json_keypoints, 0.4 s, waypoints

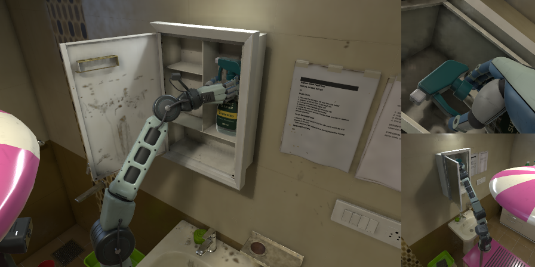R 743 -108 823, 98 5 19, 3 -99 10, 55, tips 11 3 104, 18 71 105, 4 69 105, -10 72 102, -23 70 91. Camera 29 -513 1084, 71 51 -49, 58 -82 0
{"arm": {"points": [625.4, -114.1, 800.5, 741.9, -71.1, 819.8, 744.2, -145.5, 827.2], "thumb": [10.8, 2.7, 104.0], "index": [17.8, 71.0, 105.2], "middle": [3.7, 69.1, 105.0], "ring": [-10.1, 72.2, 102.3], "little": [-22.7, 70.2, 91.4]}}

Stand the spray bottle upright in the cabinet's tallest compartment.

{"arm": {"points": [625.8, -114.1, 797.9, 742.7, -78.5, 817.6, 744.4, -138.3, 823.5], "thumb": [10.7, 6.8, 104.1], "index": [18.0, 69.2, 105.3], "middle": [3.9, 67.7, 105.0], "ring": [-10.0, 72.0, 102.3], "little": [-23.4, 68.6, 91.7]}}
